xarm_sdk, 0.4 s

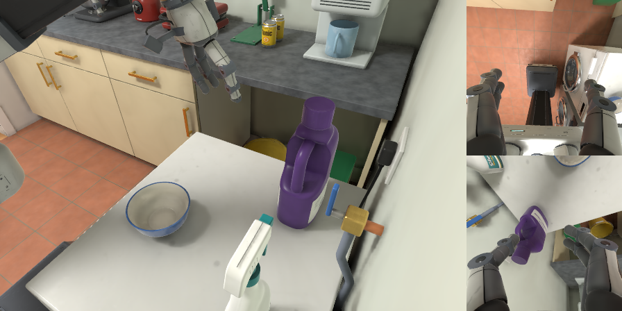R 377 -630 325, 15 -28 -95, 43 88 -19, 71, tips 0 -49 146, 12 39 147, -12 39 147. L 581 -15 343, 0 0 -100, 0 -100 0, 126, tips 0 75 145, 12 -74 147, -12 -74 147. Camera -17 -896 574, 64 40 -65, 50 -86 -3
right.set_servo_cartesian([377.4, -630.1, 324.8, -168.7, 14.5, 156.7])
right.set_gripper_position(479)
right.move_thumb(0.0, -49.1, 145.8)
right.move_index(11.5, 39.1, 146.9)
right.move_middle(-11.5, 39.1, 146.9)
left.set_servo_cartesian([580.7, -14.8, 343.1, -179.9, 0.1, 0.0])
left.set_gripper_position(850)
left.move_thumb(0.0, 75.2, 145.4)
left.move_index(11.5, -74.1, 146.5)
left.move_middle(-11.5, -74.1, 146.5)

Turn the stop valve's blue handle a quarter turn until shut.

right.set_servo_cartesian([361.0, -670.4, 314.4, -164.6, 25.0, 143.9])
right.set_gripper_position(311)
right.move_thumb(0.0, -32.7, 145.9)
right.move_index(11.5, 28.1, 146.9)
right.move_middle(-11.5, 28.1, 146.9)
left.set_servo_cartesian([580.8, -14.8, 343.1, -180.0, 0.0, 0.0])
